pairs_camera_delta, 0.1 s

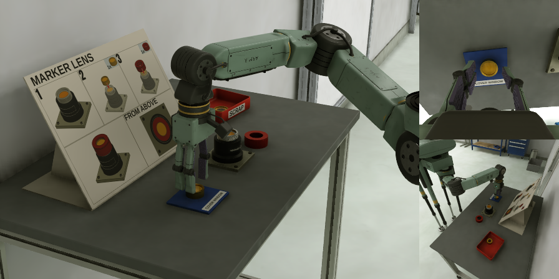R -32 79 1470, 0 91 41, 54 -35 77, 54. Camera 727, 0 -91 -41

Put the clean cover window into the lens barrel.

position x=+1 y=+11 z=+5 grip=-40
